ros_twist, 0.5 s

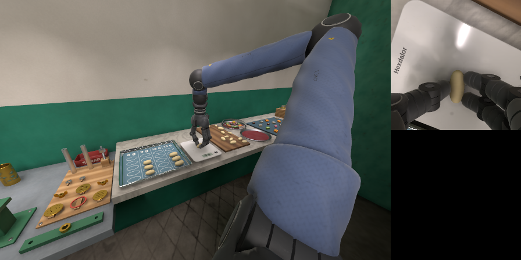R 456 -652 46, 0 0 -100, -99 13 0, 14, tips 0 -18 177, 15 19 179, -15 19 178. Base. Head -56 22. Camera 104 -84 406, 51 -77 -38, -83 -56 0

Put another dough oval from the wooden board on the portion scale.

twist: {linear: {x: 0.000, y: 0.000, z: 0.000}, angular: {x: 0.00, y: 0.00, z: 0.00}}
gripper: {position: 0.026}
thumb: {thumb_x: 0.000, thumb_y: -0.020, thumb_z: 0.002}
index: {index_x: 0.000, index_y: 0.015, index_z: 0.002}
middle: {middle_x: 0.000, middle_y: 0.017, middle_z: 0.002}
cmd_vel: {linear: {x: 0.000, y: 0.000}, angular: {z: 0.000}}
head: {pan: 0.00, tilt: 0.00}
